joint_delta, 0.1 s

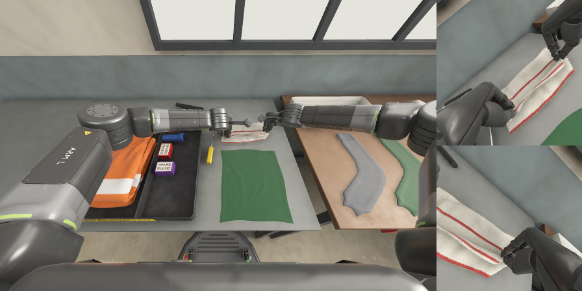R joints 97 43 -122 89 50 -38 72, 592 -241 25, 4 0 -100, 100 5 4, 0, tips 15 42 124, 26 50 126, 5 42 122, -10 43 56, -22 42 51. L joints 84 12 -102 82 46 -58 81, 557 -46 25, -1 -9 -100, -99 14 0, 0, tips 15 -43 124, 22 -51 126, 4 -47 125, -13 -47 122, -27 -49 109. Torso joints 277. Base. Head 0 50. Camera 96 -2 559, 60 0 -80, 0 -100 0

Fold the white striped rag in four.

R499500500500500500500501t505532483i492481491m499489493r500500500l501499501 L499500500500500500500500t508456471i495528485m502512493r500500500l500499500 B500500500
